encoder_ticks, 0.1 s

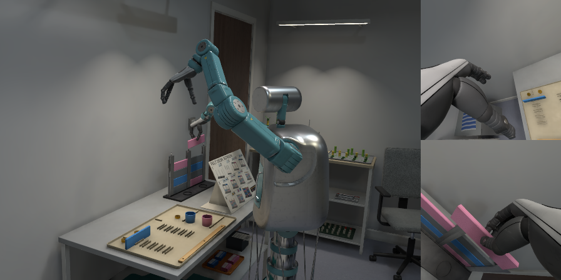R joints 80 80 -53 80 67 -79 18, 485 -609 329, -4 -7 -100, 92 -38 -1, 3, tips 17 39 123, 21 58 124, 4 56 122. L joints 131 26 -63 71 79 -115 42, 478 184 624, 0 0 -100, -100 0 0, 96, tips 15 12 123, 21 -106 124, 4 -106 125. Torso joints 350. Base. Camera 264 1648 750, 6 -98 -18, -100 -7 4
2964,2956,1448,2961,2815,1153,2249,3,17,39,123,21,58,124,4,56,122,3540,2341,1336,2851,2951,740,2528,96,15,12,123,21,-106,124,4,-106,125,350,0,0,2048

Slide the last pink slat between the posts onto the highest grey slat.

2978,2931,1462,2832,2812,1172,2135,0,18,52,117,21,51,121,4,50,119,3540,2341,1336,2850,2951,740,2527,96,15,12,123,21,-106,124,4,-106,125,350,0,0,2048
